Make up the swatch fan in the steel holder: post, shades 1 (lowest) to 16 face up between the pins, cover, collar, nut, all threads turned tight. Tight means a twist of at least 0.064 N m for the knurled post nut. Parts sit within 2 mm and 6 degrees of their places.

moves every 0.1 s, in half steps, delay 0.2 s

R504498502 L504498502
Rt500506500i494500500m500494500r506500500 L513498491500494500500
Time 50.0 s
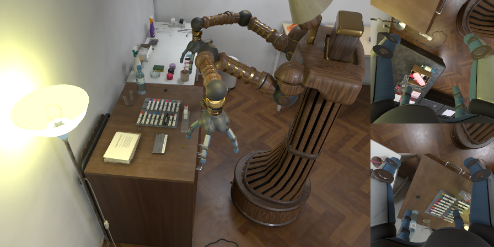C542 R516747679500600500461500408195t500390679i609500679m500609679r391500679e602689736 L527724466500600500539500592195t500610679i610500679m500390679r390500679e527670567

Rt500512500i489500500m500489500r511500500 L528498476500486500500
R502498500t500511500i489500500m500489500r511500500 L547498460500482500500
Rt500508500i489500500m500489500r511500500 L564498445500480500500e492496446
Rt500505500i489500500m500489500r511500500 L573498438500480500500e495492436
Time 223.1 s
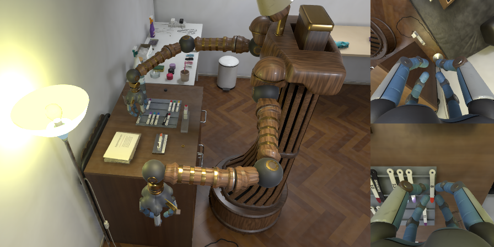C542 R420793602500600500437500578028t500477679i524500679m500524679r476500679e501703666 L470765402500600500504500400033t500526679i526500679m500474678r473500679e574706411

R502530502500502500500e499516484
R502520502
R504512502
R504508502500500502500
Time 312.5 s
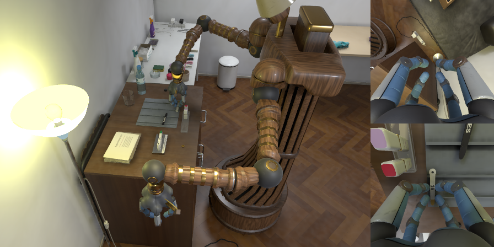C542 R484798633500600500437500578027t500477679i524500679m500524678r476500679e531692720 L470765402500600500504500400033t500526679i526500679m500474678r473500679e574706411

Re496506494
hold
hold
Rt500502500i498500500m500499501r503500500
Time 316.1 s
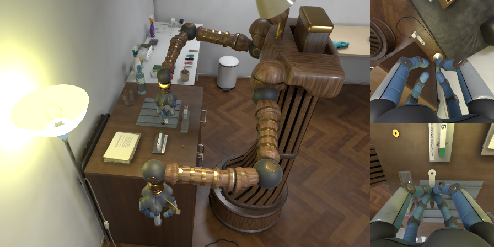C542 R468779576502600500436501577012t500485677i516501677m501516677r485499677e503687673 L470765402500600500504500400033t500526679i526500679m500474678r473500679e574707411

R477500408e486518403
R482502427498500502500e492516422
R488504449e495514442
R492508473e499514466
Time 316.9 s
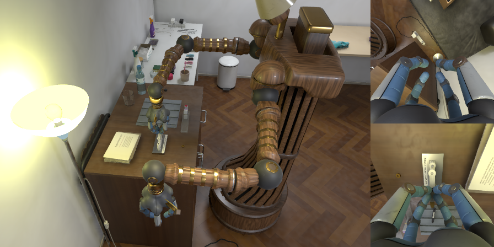C542 R459781546502600499436502577012t500485677i516501677m501516677r485499677e498692643 L470765402500600500504500400033t500526679i526500679m500474678r473500679e574707411

hold
hold
hold
hold
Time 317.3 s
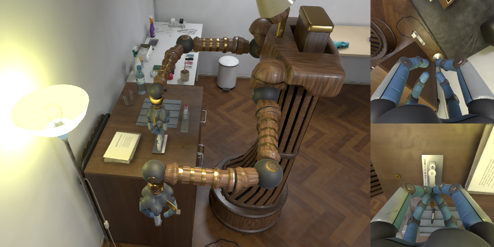C542 R459781546501600498435502576012t500485677i516501677m501516677r485499677e498692643 L470765402500600500504500400033t500526679i526500679m500474678r473500679e574706411

hold
R504506494502502500500
R503512488
R503512490502502500500
R500508498
R502510502
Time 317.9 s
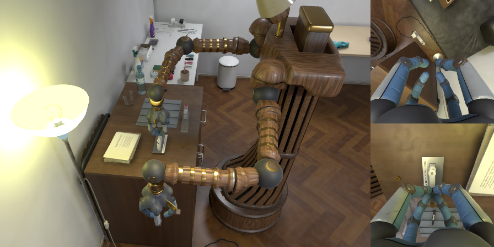C542 R459783544501600499436501577012t500485677i516501677m501516677r485499677e498693640 L470765402500600500504500400033t500526679i526500679m500474678r473500679e574706411

R502512502
R502514502
R502516502
R502514502
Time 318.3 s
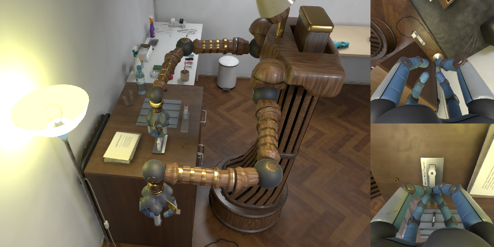C542 R459786544501600500436501577012t500485677i516501677m501516677r485499677e498695639 L470765402500600500504500400033t500526679i526500679m500474678r473500679e574706411

R502510502i495499497
R502506502t500499500i499499498m499499499r501501499
Rt500493502i506499501m499506501r494501501
Rt500489502i510499502m499511502r489502502
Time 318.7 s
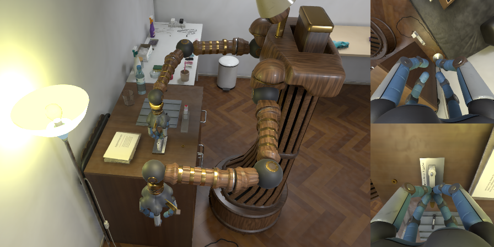C542 R459789544501600500436501577012t500485677i516501677m501516677r485498677e498697639 L470765402500600500504500400033t500526679i526500679m500474678r473500679e574706411

Rt500489502i511499502m499512502r488502502
Ri508500502m499509502r493501501
Ri503500501m499505502r496500501
Rm499503501
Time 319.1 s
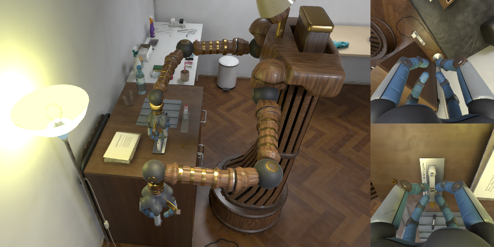C542 R459789544501600500436501577032t500473679i526500678m501525678r475500678e498697639 L470765402500600500504500400033t500526679i526500679m500474678r473500679e574706411

hold
Rt500501500r498501501
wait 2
R504472502m498500500r499501500e500484494 Le492502501
R505450508e500474500
R504462530500502500500m499499500r501500500e500482520
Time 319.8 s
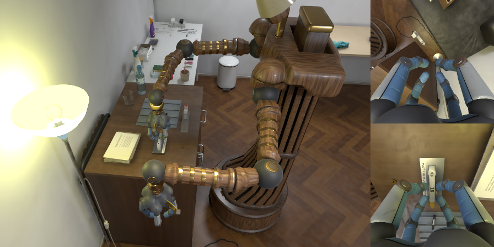C542 R459789544501600500436501577036t500473679i528500679m501529679r472500679e498697639 L470765402500600500504500400033t500526679i526500679m500474678r473500679e574706411

R505490558t500503500i496500500m501497500r504500500e502492546 Le492508503
R504504582500502500500t500502499i497500499m501497499r503500499e503498566
R507506592500504500500t500505498i492500497m501492497r508500497e506500574
R507502594t500501500i498500499m500499499r502500499e510492577
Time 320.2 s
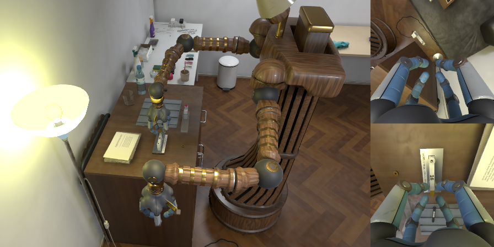C542 R460783555501600500437501578032t500475679i525500679m500527679r474500679e499692650 L470765402500600500504500400033t500526679i526500679m500474678r473500679e574707411

R507504594500502500500t500502499i496500498m500496498r504500498e512498573
R507506594t500504498i493500497m500494497r507500497e516502575
R507508594502504500500t500499501i502500501m500502501r498500501e520500575
R505510594t500501500i499500500m500499500r501500500e522500571
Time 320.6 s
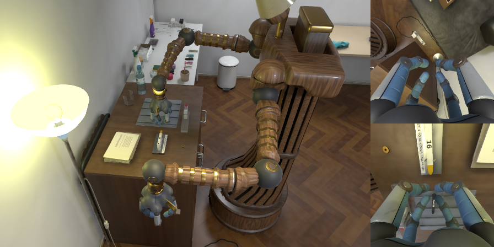C542 R461784573500600499439501579026t500478678i521500677m500523677r478500677e501690665 L470764402500600500504500400033t500526679i526500679m500474678r473500679e574707411

R507512590t500503499i497500499m500497499r503500499e521504563
R507520570500502498500t500498501i503500502m500501502r497500502e518510549
R504528546500504500500i505500502e510516527
R502528524e503514508
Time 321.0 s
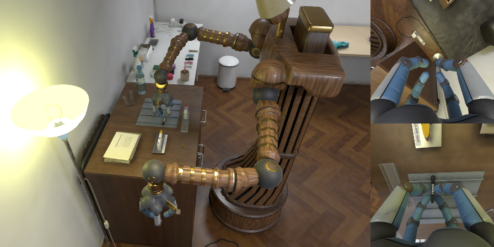C542 R462787592500600500440500580020t500480677i518500676m500520676r481500676e506690682 L470765402500600500504500400033t500526679i526500679m500474678r473500679e574707411

R503520510
R502510504
hold
hold
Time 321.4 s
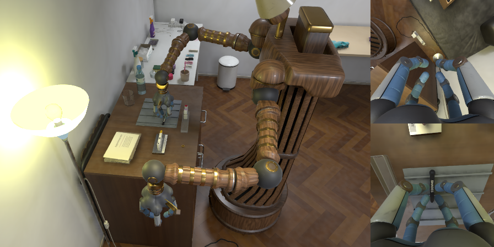C542 R463793597500600500441500581027t500476679i524500679m500523679r477500679e508692687 L470765402500600500504500400033t500526679i526500679m500474678r473500679e574707411

hold
hold
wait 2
R502516502500502500500
R504532502
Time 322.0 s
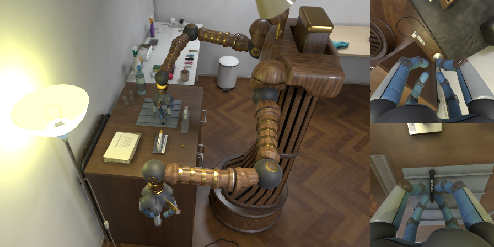C542 R462793597500600500442500581027t500476679i524500679m500523679r476500679e508693687 L470765402500600500504500400033t500526679i526500679m500474678r473500679e574707411

R504532502500502500500
R502522502
R502514502
R502508502
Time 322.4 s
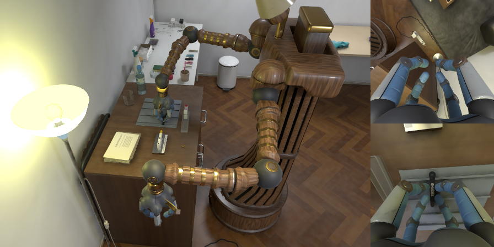C542 R463799597500600500443500582027t500476679i524500679m500523679r476500679e508696686 L470765402500600500504500400033t500526679i526500679m500474678r473500679e574707411

hold
R502500502
Rt500503500i498500500m500497500r503500500
Rt500505500i496500500m500495500r505500500
Rt500505500i496500500m500495500r505500500
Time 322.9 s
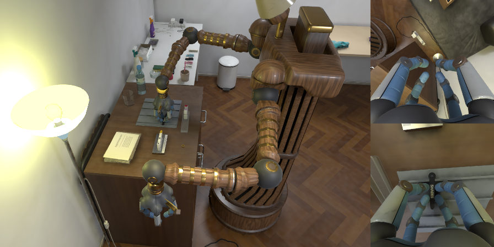C542 R463801597500600500443500582027t500476679i524500679m500523679r476500679e508698686 L470765402500600500504500400033t500526679i526500679m500474678r473500679e574707411

Rt500501500i495500500m500500499r501500500
Rt500502498i497500498m500495497r505500497
Rt500506497i493500496m500491495r509500495
Rt500506497i493500495
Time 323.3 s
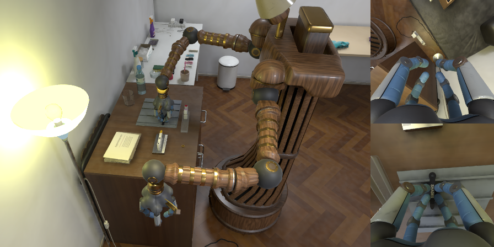C542 R463801597500600500443500582022t500479679i521500680m500521679r479500680e508698686 L470765402500600500504500400033t500526679i526500679m500474678r473500679e574707411

Rt500504498i495499497m499494498r506501497
Ri496499498m499495498
Rt500502499i496499498r504501498
Rt500503499m498495498r505501498
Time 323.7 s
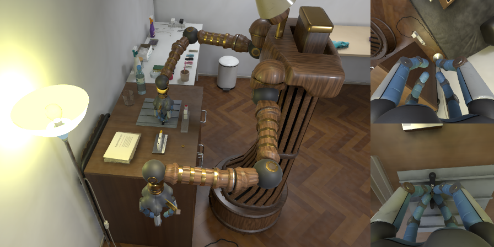C542 R463800597500600500443500582013t500483677i517501676m502516677r484499677e508698686 L470765402500600500504500400033t500526679i526500679m500474678r473500679e574707411

R502498500
R502490500i495499498
R502476502e498484496 Le492500501
R502456502e500472498
R504438500e502468502
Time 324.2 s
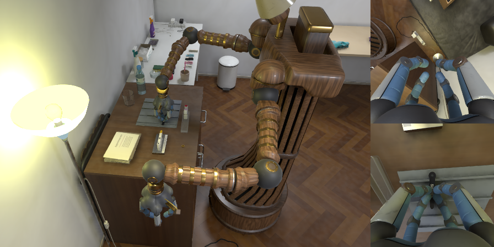C542 R463800597500600500443500582010t500485677i517501676m502515677r485498677e508697686 L470765402500600500504500400033t500526679i526500679m500474678r473500679e574707411

R503428492500498500500e500464494
R500428478e494464480
R498444446500496500500e482480453
R498464420500496498500e475494432
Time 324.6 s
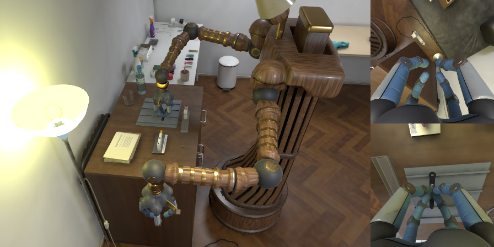C542 R463786595500600500442500582010t500485677i516501676m502514676r485497677e508687685 L470764402500600500504500400033t500526679i526500679m500474678r473500679e574707411

R497482406500496498500e471504416
R497492404498496500500e473510412
R497498404498496500500e477514412
R497500404e481512407
